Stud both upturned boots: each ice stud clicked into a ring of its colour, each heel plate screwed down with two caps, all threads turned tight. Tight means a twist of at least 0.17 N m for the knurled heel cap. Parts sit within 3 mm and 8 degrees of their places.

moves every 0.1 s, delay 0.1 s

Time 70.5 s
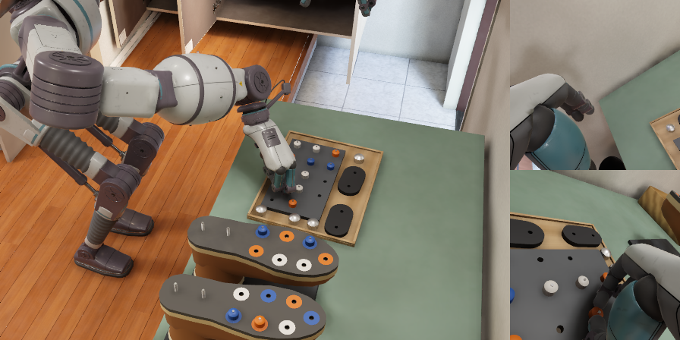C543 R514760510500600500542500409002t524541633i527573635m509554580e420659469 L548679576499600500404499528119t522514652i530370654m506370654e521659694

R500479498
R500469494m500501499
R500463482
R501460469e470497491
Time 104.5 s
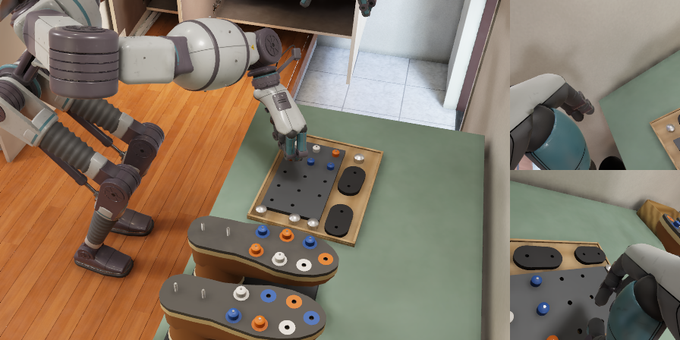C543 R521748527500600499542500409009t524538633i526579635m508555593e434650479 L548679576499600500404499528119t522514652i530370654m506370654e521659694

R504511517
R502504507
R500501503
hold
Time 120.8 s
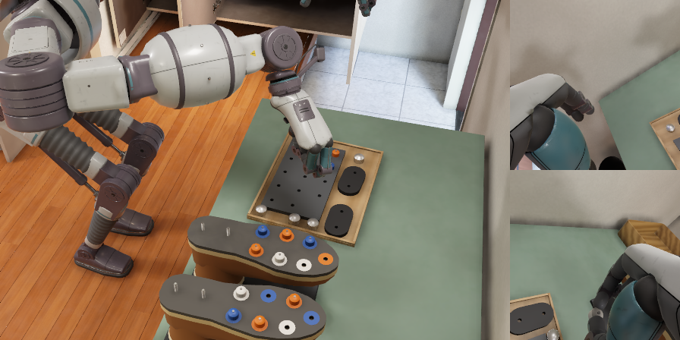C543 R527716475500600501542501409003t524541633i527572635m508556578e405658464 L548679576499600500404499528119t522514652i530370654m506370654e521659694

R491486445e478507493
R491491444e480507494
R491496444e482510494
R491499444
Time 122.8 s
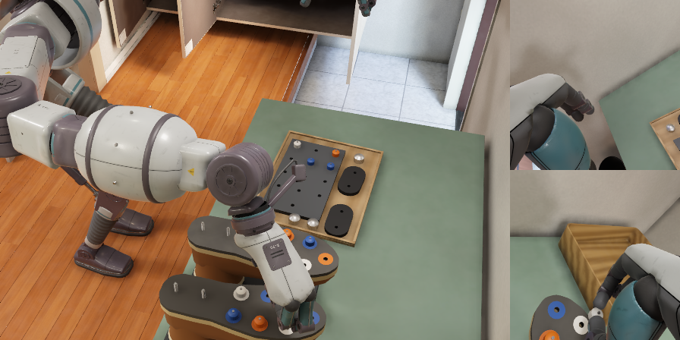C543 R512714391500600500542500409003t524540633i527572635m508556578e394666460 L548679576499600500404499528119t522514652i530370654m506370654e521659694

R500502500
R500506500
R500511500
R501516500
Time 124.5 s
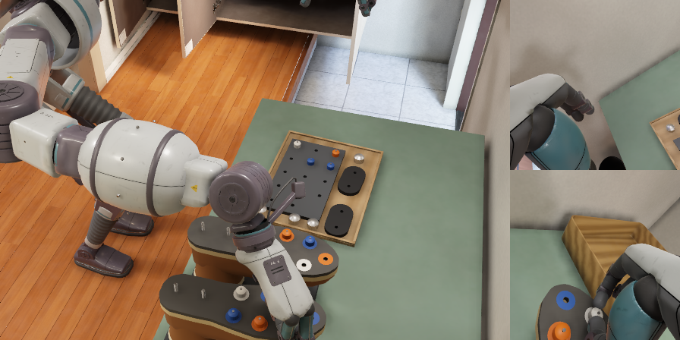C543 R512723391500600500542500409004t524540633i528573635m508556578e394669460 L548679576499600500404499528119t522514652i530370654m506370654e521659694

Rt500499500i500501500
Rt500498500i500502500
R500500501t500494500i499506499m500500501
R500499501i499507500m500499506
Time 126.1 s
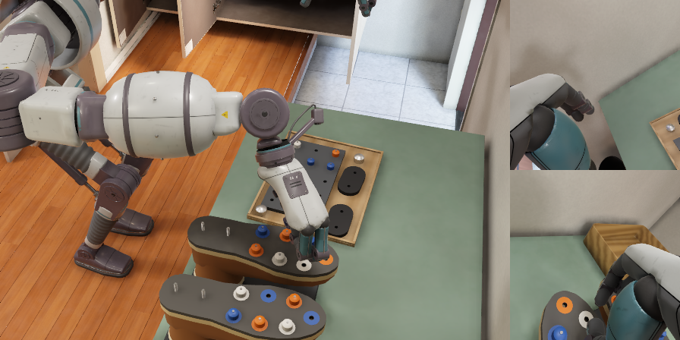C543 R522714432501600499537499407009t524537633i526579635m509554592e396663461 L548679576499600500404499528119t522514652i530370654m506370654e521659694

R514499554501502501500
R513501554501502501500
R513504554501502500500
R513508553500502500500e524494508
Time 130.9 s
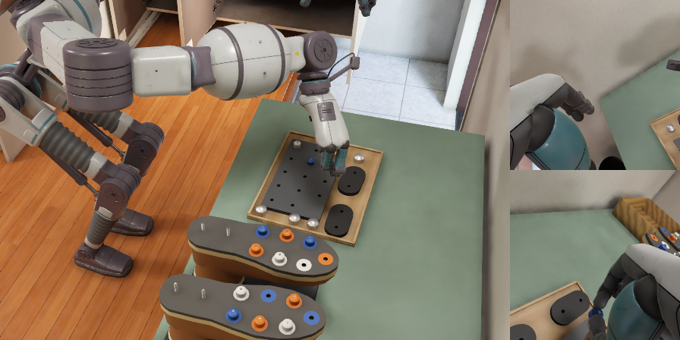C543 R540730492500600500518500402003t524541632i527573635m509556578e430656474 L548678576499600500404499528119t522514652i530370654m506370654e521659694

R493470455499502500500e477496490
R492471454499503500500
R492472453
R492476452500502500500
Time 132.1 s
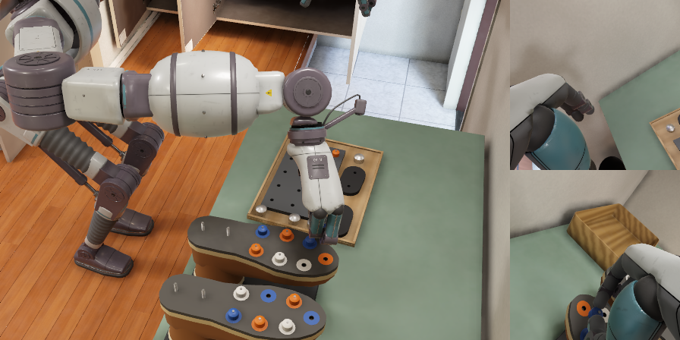C543 R528713428500600501508501400003t524541632i527573635m509556578e410658466 L548679576499600500404499528119t522514652i530370654m506370654e521659694

R491503446499502500500e500510497
R492503447499503499500
R492503450
R493501456499502499500
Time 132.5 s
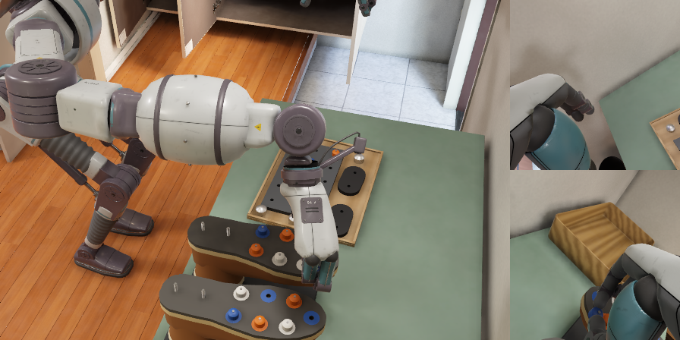C543 R524714405500600501505501400003t524541632i527573635m509556578e411661465 L548679576499600500404499528119t522514652i530370654m506370654e521659694

R495501469
R498501481
R500500491
hold
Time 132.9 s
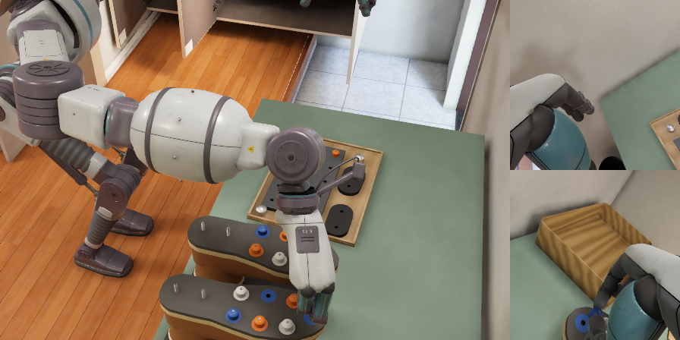C543 R523714395500600501503501400003t524541632i527573635m509556578e413662466 L548679576499600500404499528119t522514652i530370654m506370654e521659694

hold
hold
R499504501
R499509500
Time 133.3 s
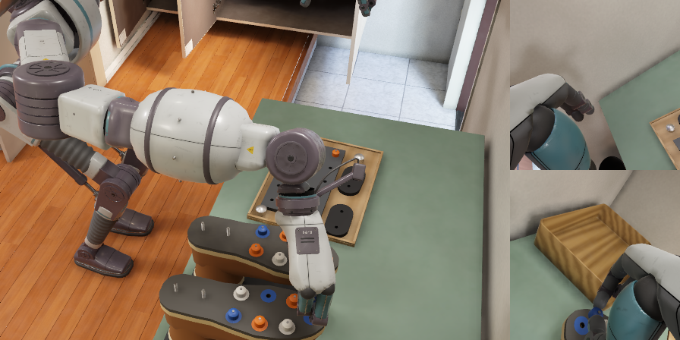C543 R522714396500600500503500400003t524541632i527573635m509556578e413662465 L548679576499600500404499528119t522514652i530370654m506370654e521659694

R500515500
R500517500
R500515500
R500511500
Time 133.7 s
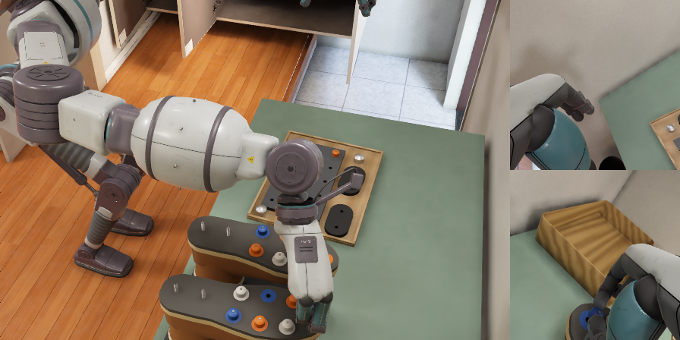C543 R522721395500600500503500400003t524541632i527573635m509556578e413664465 L548679576499600500404499528119t522514652i530370654m506370654e521659694

R501508501
R500506500
R500504500
hold
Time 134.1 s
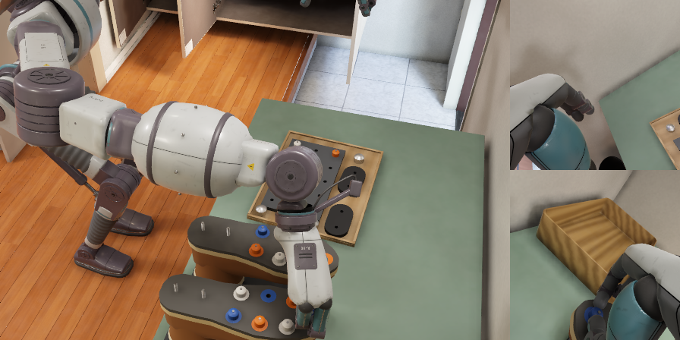C543 R522724396500600500503500400003t524541632i527573635m509556578e412665465 L548679576499600500404499528119t522514652i530370654m506370654e521659694

hold
R500500500t501505498i501494497
Rt500502499i500498499
R500499500t500499500i500501500
hold
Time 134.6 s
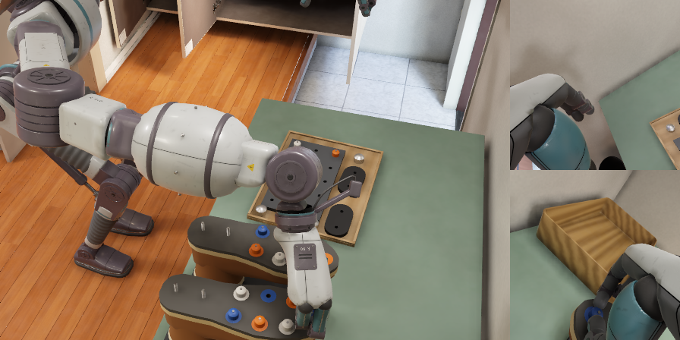C543 R522723396500600500503500400004t524541633i527574635m509556578e412665465 L548679576499600500404499528119t522514652i530370654m506370654e521659694

Rt500499500i500501500
Rt500499500i500501500
R500500501t500497500i499503500
R500499501t500495500i499506500m500499504
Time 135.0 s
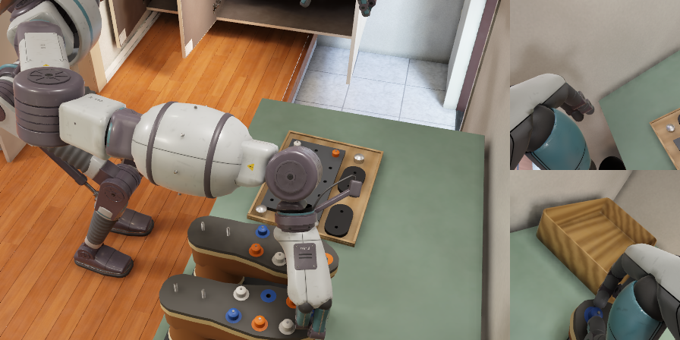C543 R522723396500600500503500400007t524539633i526576635m509556578e412665465 L548679576499600500404499528119t522514652i530370654m506370654e521659694

R500494501m500498509
R500488502t500500501i500502500m500498509
R501481511i500499500m500499509
R502478522500498500500m500500506
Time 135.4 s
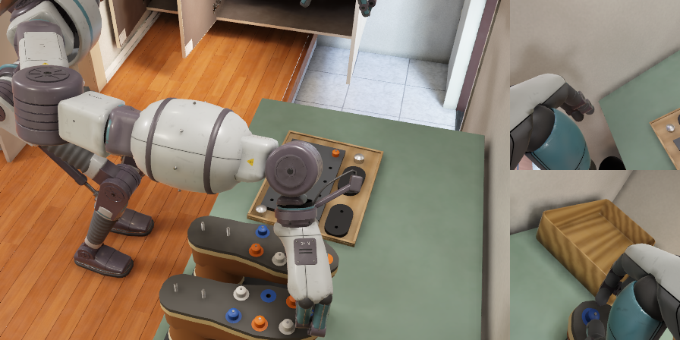C543 R522719397500600500503500400010t524536633i526580635m509554588e412663465 L548679576499600500404499528119t522514652i530370654m506370654e521659694

R503484537500497500500
R503493548500496501500m500501502e488498497
R504499553500496501500
R504500554501496500500
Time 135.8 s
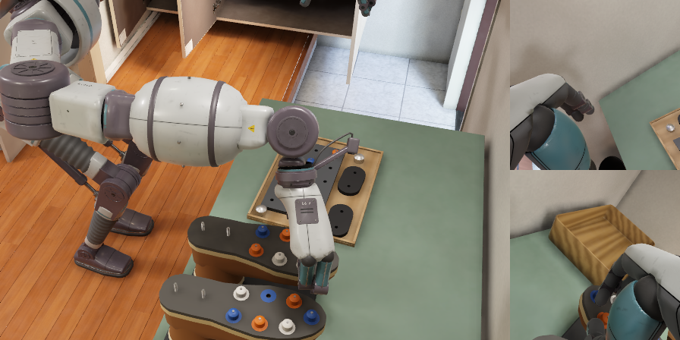C543 R524714416500600499509499400009t524537634i526579635m509554592e407661464 L548679576499600500404499528119t522514652i530370654m506370654e521659694

R505499554501496500500
R504499554501496501500
R504500555501495501500
R504500555501495501500e504496502
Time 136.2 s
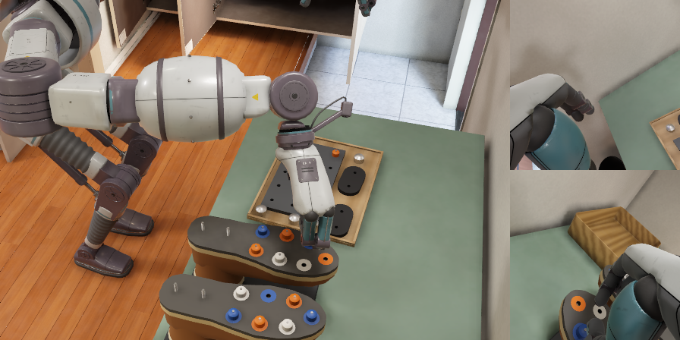C543 R526714439500600499515499401009t524538633i526579635m509555592e405658464 L548679576499600500404499528119t522514652i530370654m506370654e521659694

R505500554501496500500e506498502
R505502554501496500500
R505506554501495501500
R504510553501495501500
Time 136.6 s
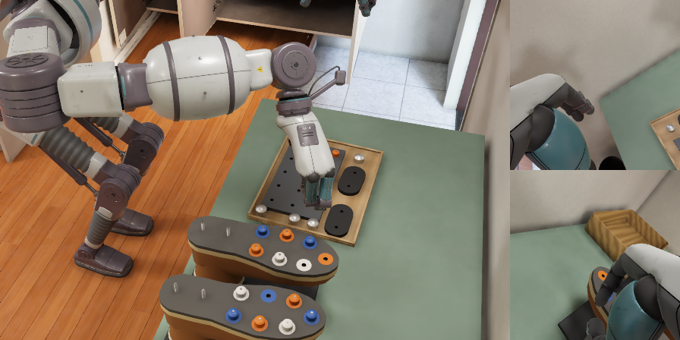C543 R528715462500600499521499402009t524538633i526579635m509555592e408657465 L548679576499600500404499528119t522514652i530370654m506370654e521659694

R504516551501496501500
R504520550501496500500e516501505
R504525548501495500500e517503505
R504528546501495501500e519503506
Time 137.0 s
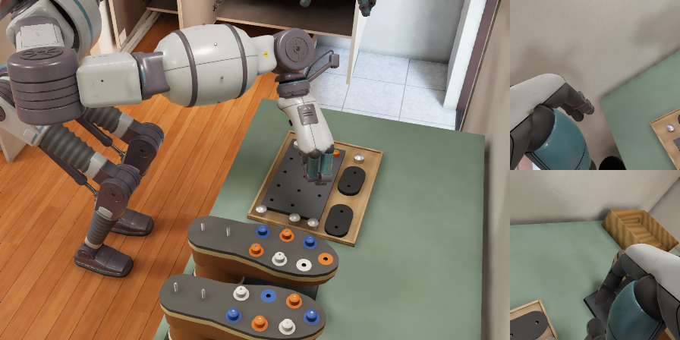C543 R530723483500600499528499404009t524537633i526579635m509555592e415656468 L548679576499600500404499528119t522514652i530370654m506370654e521659694

R504529546501496501500e521503507
R504529546501496500500e523505508
R504528546500495500500e524505509
R503529546500495500500
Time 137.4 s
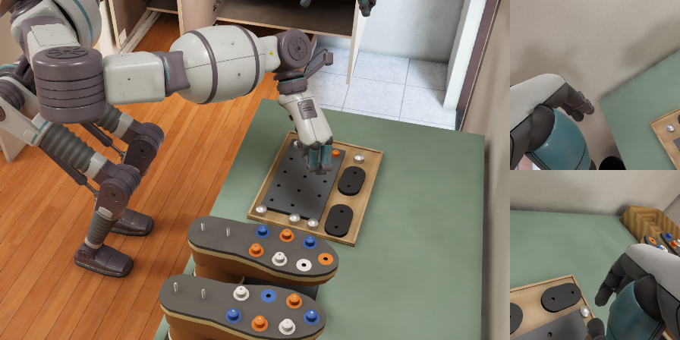C543 R532735502500600499534499406009t524537633i526579635m509555592e424658471 L548679576499600500404499528119t522514652i530370654m506370654e521659694

R503529545501496500500
R503529544501496500500
R504526542501496500500
R503523537500496500500e525507513
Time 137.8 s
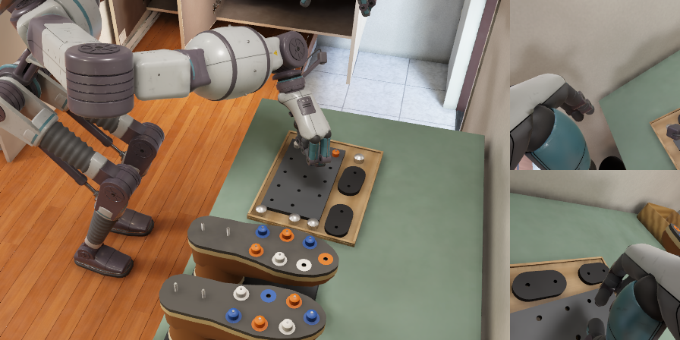C543 R533747521500600500539500408009t524537633i526579635m509555592e436659477 L548679576499600500404499528119t522514652i530370654m506370654e521659694

R502516527e518507509
R501510516501499500500
R501505507501499500500
R500502502
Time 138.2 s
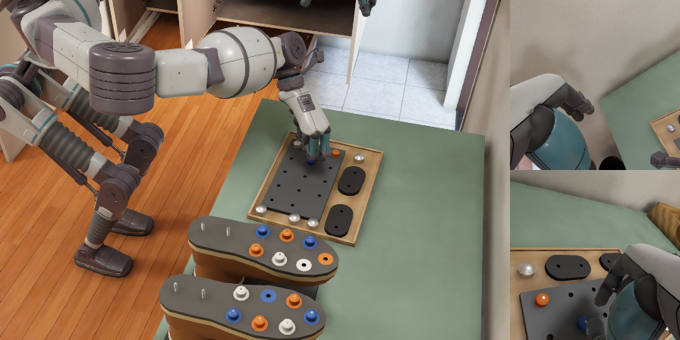C543 R534752529500600500542500409009t524537633i526579635m509555592e442661480 L548679576499600500404499528119t522514652i530370654m506370654e521659694

hold
hold
R500505499
R500512499
R500516499
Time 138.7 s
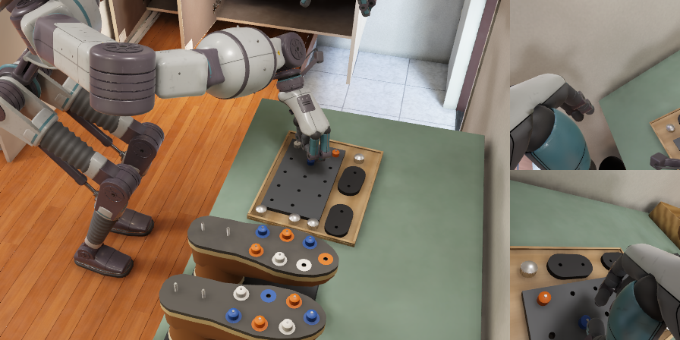C543 R534753529500600500542500409009t524537633i526579635m509555592e442662480 L548679576499600500404499528119t522514652i530370654m506370654e521659694

R501517500t500501500i500498500
R501514500t500504500i501495500
R500511500
R500506500t500504500i501495500
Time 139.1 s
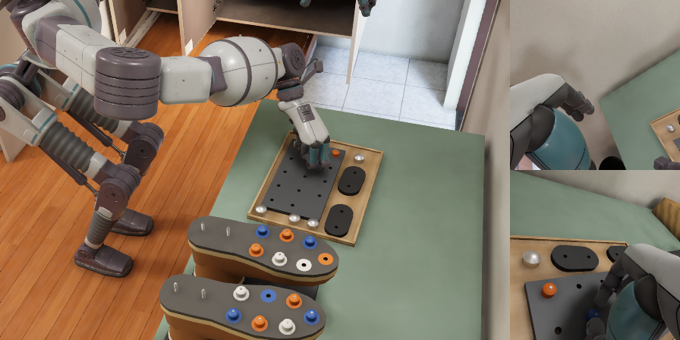C543 R534760529500600500542500409006t524539634i527576635m509555592e444664480 L548679576499600500404499528119t522514652i530370654m506370654e521659694

Rt500498500i500495500
Rt500501499i500498499
Rt501504497i501495497m500500496
Rt501509496i501494496
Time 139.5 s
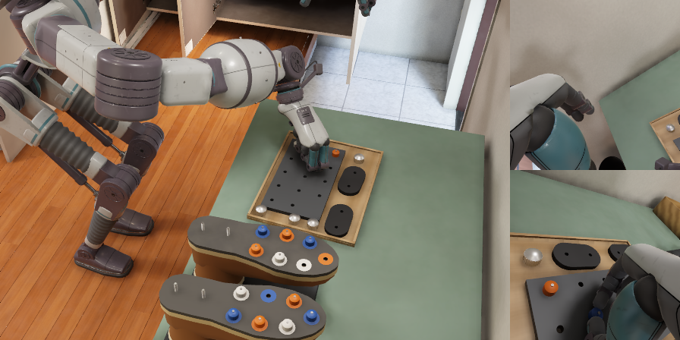C543 R534761529500600500542500409004t524539633i527573635m509555592e444665480 L548679576499600500404499528119t522514652i530370654m506370654e521659694

Rt501508497m500500496
R500499500t501508497i501493497m500500496
R500495500m500500496
R500489500m500500496
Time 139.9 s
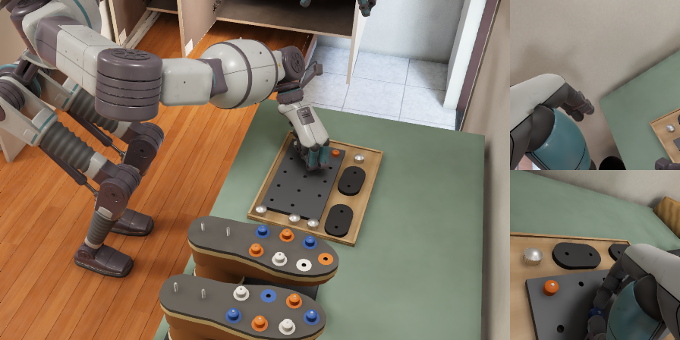C543 R534760529500600500542500409003t524541632i527573635m509555587e444664480 L548679576499600500404499528119t522514652i530370654m506370654e521659694

R499478497m500500496
R497470491e486489494
R494466476m500500496e475490487
R491467461e465493481
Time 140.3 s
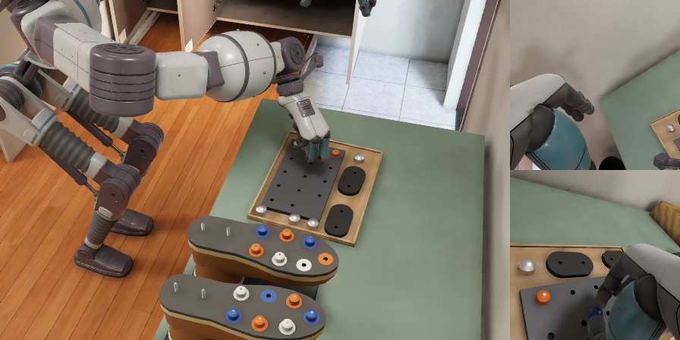C543 R534751527500600500542500409003t524541632i527573635m509555582e438660477 L548679576499600500404499528119t522514652i530370654m506370654e521660694

R490467454e460492480
R489469453m500501498e460496481
R489467454e461498483
R489467454
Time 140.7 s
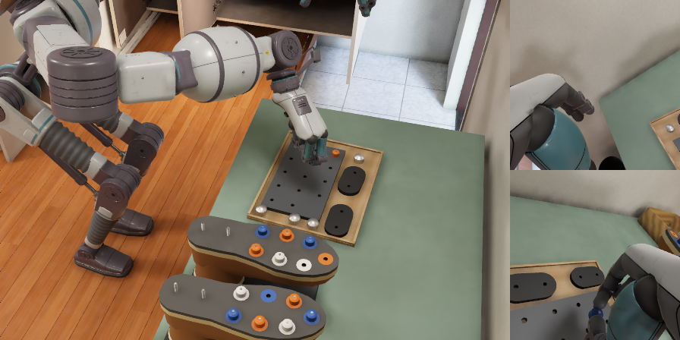C543 R529737507500600500542500409003t524541632i527573635m509555579e420658469 L548679576499600500404499528119t522514652i530370654m506370654e521659694

R489468453
R490468453
R490469453
R489470453e471505491
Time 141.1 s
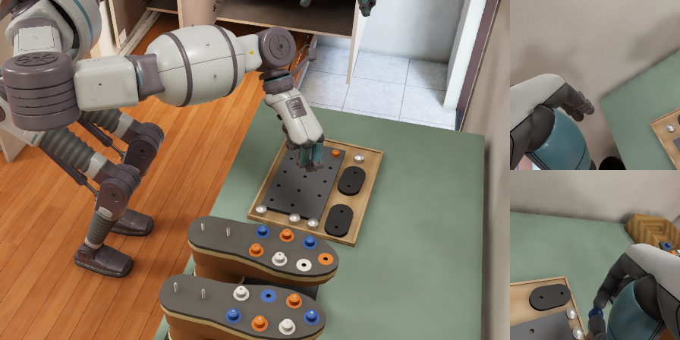C543 R524723488500600500542500409003t524541632i527573635m509556579e405657465 L548679576499600500404499528119t522514652i530370654m506370654e521659694

R488474450
R488480448
R488487446
R488493445
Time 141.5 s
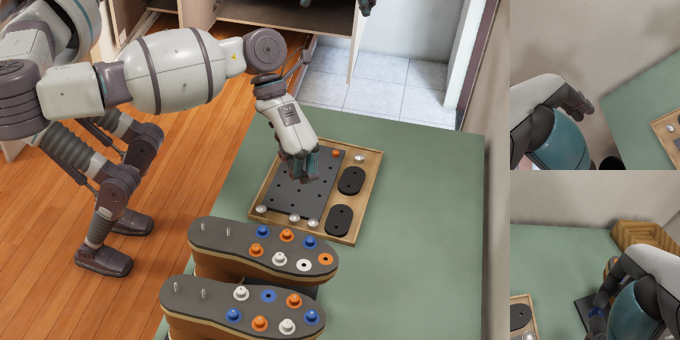C543 R519713467500600501542501409003t524541632i527573635m509556578e394660461 L548679576499600500404499528119t522514652i530370654m506370654e521659694

R488498444e479513494
R487502444e480516494
R487503443
R487502444
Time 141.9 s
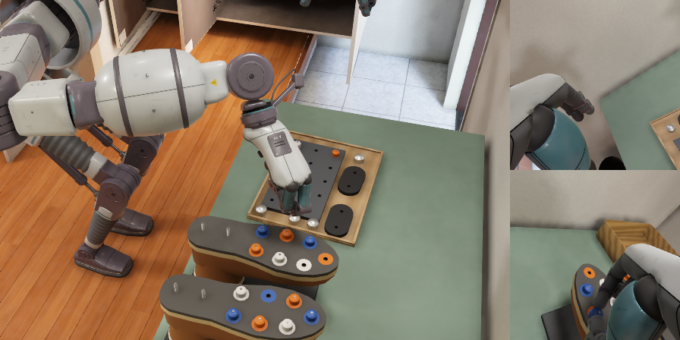C543 R513712443499600501542501409003t524541632i527573635m509556578e385666459 L548679576499600500404499528119t522514652i530370654m506370654e521659694

R487502444
R488503445
R489503448
R490502453e495506499
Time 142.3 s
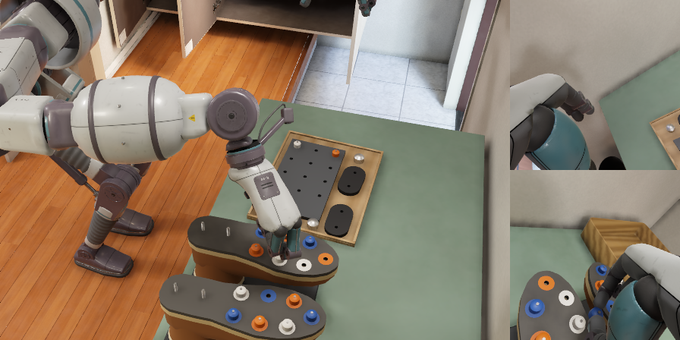C543 R508713419499600501542501409003t524541632i527573635m509556578e382668459 L548679576499600500404499528119t522514652i530370654m506370654e521659694

R492501466e497506499
R495501479
R498500491
R500500498
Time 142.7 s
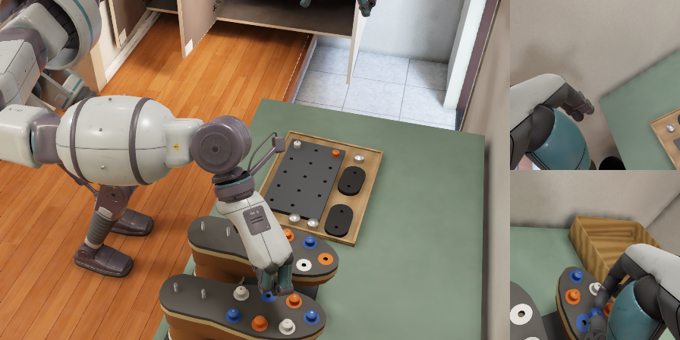C543 R505714406500600501542501409003t524541632i527573635m509556578e381670458 L548679576499600500404499528119t522514652i530370654m506370654e521659694

hold
R501500501499500500500
hold
R500500500
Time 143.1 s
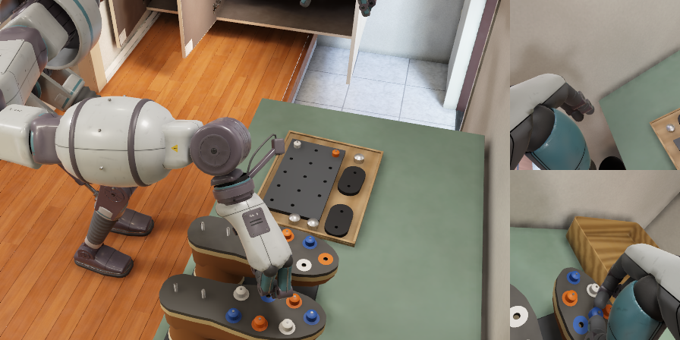C543 R505714406500600500542500409003t524541632i527573635m509556578e381670458 L548679576499600500404499528119t522514652i530370654m506370654e521659694

R500501500
R500504500
R500508500
R500514500
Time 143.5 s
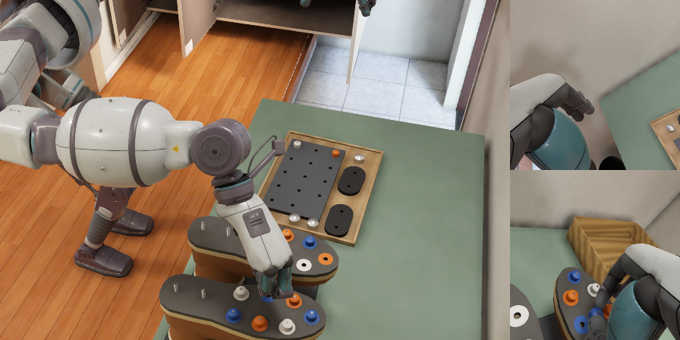C543 R505716406500600500542500409003t524541632i527573635m509556578e381670458 L548679576499600500404499528119t522514652i530370654m506370654e521659694

R501517500
R500516500
R500511500
R500508500
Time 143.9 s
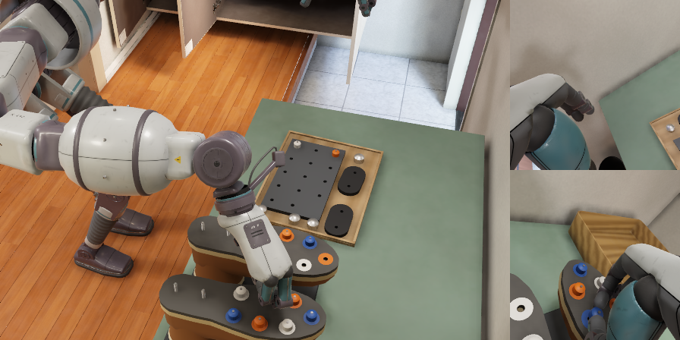C543 R505722406500600500542500409003t524541632i527573635m509556578e381672458 L548679576499600500404499528119t522514652i530370654m506370654e521659694

R500506500
R500504500
hold
hold
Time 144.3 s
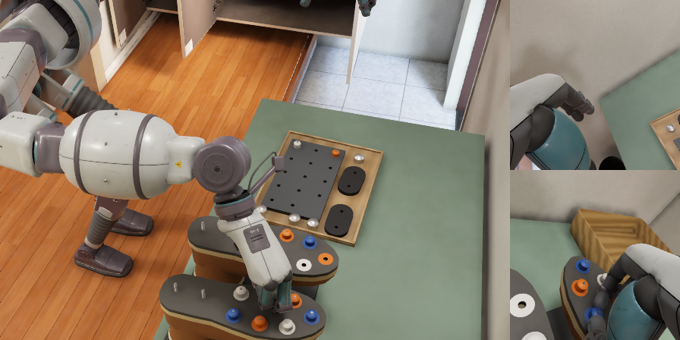C543 R505724406500600500542500409003t524541632i527573635m509556578e381672458 L548679576499600500404499528119t522514652i530370654m506370654e521659694

Rt501505499i501494497
R500499500t500502500i500498499
Rt500499500i500501500
hold
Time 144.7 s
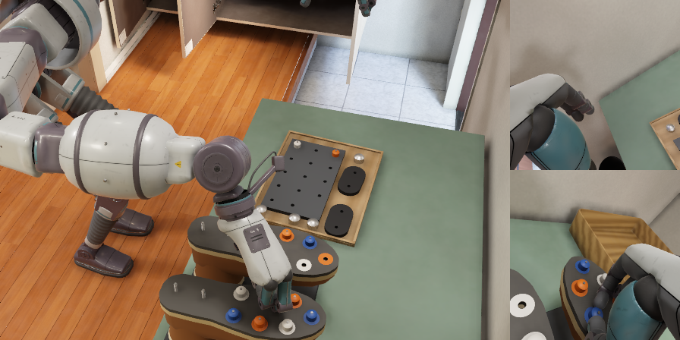C543 R505723406500600500542500409004t524540633i527573635m509556578e381672458 L548679576499600500404499528119t522514652i530370654m506370654e521659694

Rt500499499i500501500
Ri500501500
R500500501t500497500i499503500
R500499501t500495500i499506500m500499504
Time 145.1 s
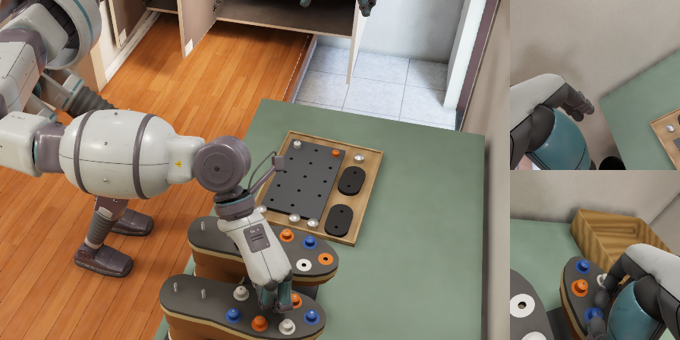C543 R505723406500600500542500409007t524539632i527575635m509556578e381672458 L548679576499600500404499528119t522514652i530370654m506370654e521659694

R500494501t500496501m500500507
R500487502t501500501i500502500m500501508
R501480512t500502501m500500508
R503478524t500502500m500499506
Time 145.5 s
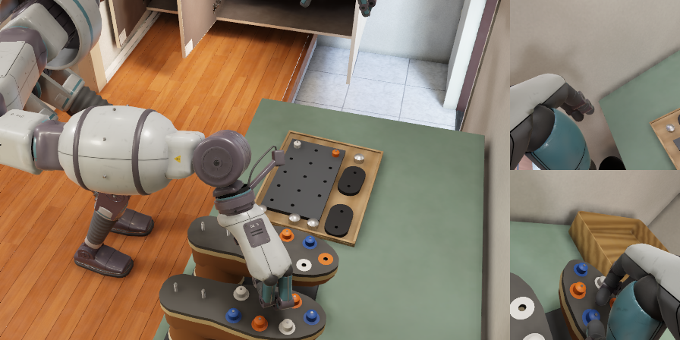C543 R505719408500600500542500409011t524536633i526580635m509556587e380671458 L548679576499600500404499528119t522514652i530370654m506370654e521659694

R506484539m500499505
R508493550m500499503e502499500
R508499555m500500502
R508500555
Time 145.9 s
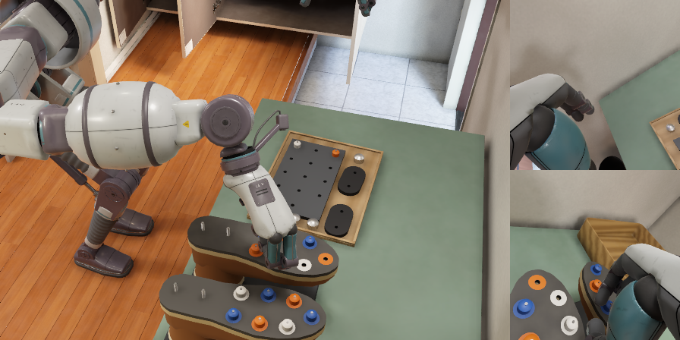C543 R508714428500600499542499409009t524537633i526579635m509554592e381669458 L548678576499600500404499528119t522514652i530370654m506370654e521659694

R508499555
R508499556
R509499556
R509501556e518490504
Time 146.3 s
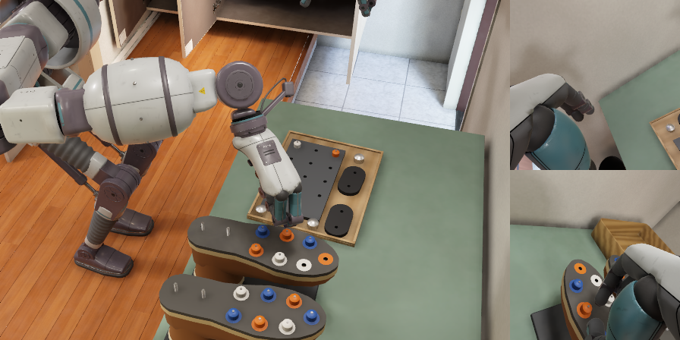C543 R512714451500600499542499409009t524537633i526579635m509555592e385665459 L548679576499600500404499528119t522514652i530370654m506370654e521659694

R508504555e519492504
R508508554e522491505
R509512553e525490506
R508517553e525491506
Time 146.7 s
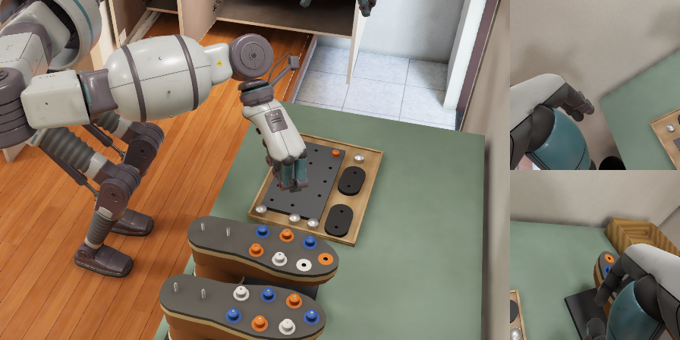C543 R516717474500600499542499409009t524537633i526579635m509555592e394661461 L548678576499600500404499528119t522514652i530370654m506370654e521659694

R507521551e527493507
R507524550e529494508
R508525549e531494509
R508525549e534494511
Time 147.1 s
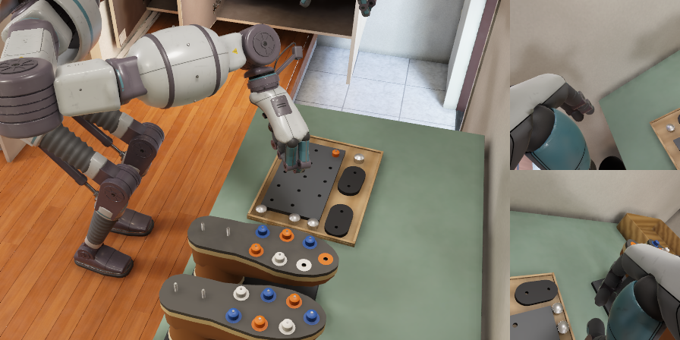C543 R519726495500600499542499409009t524537633i526579635m509555592e406659464 L548679576499600500404499528119t522514652i530370654m506370654e521659694

R508524549501500500500e536495513
R507526549e537497514
R507526549e539499516
R508525549e542501519
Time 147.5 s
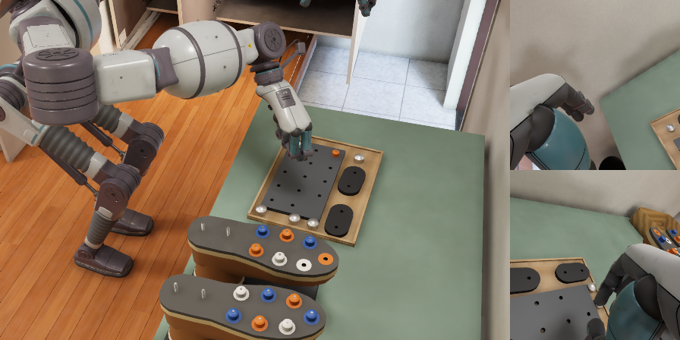C543 R522737516500600499542499409009t524537633i526579635m509555592e422657470 L548679576499600500404499528119t522514652i530370654m506370654e521659694

R507525549
R507525549
R507523546
R506520540e535506522
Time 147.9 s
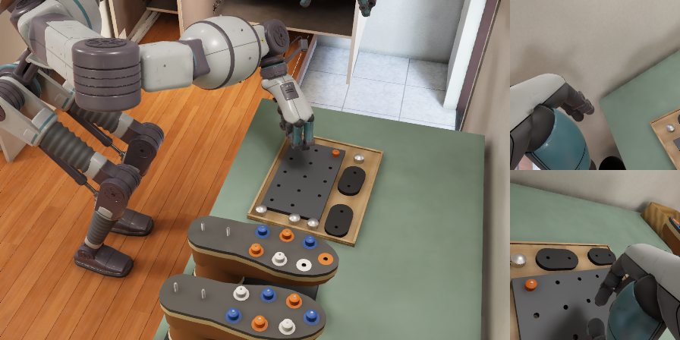C543 R525747536500600499542499409009t524537633i526579635m509555592e441657480 L548679576499600500404499528119t522514652i530370654m506370654e521659694

R504514529e524507515
R502509518
R501504508
hold
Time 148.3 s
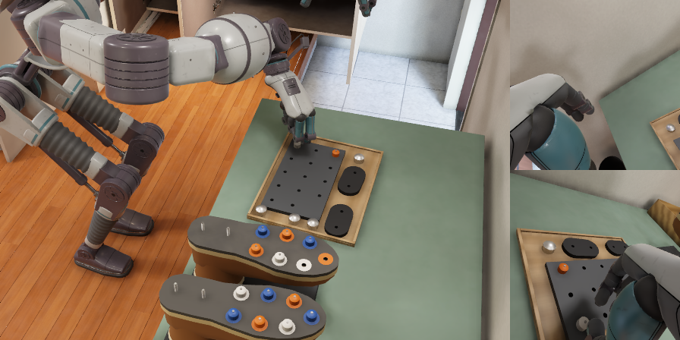C543 R527752545500600499542499409009t524537633i526579635m509555592e448659485 L548679576499600500404499528119t522514652i530370654m506370654e521659694

hold
hold
R501506500
R501512500
R500516500
